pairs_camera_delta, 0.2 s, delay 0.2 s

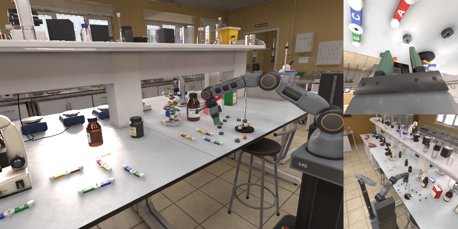R 281 44 1227, 33 92 23, 10 -27 96, 40. Base. Camera 1369, -5 -96 -26

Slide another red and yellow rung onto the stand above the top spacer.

position x=-100 y=+21 z=-20 rotation rx=+8.0 ry=+18.8 rz=+27.4 | base forward=+0 left=+0 turn_left=+0.0
